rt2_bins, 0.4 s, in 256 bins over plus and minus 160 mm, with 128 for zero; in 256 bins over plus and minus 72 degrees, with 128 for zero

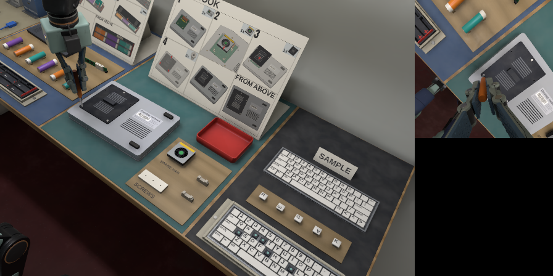R 457 81 110, 0 1 -100, 92 -39 0, 11. Base. Camera 21 -596 739, 59 35 -73, 59 -80 9

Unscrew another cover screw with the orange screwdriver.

0 130 128 129 128 128 213 244 128 128 128
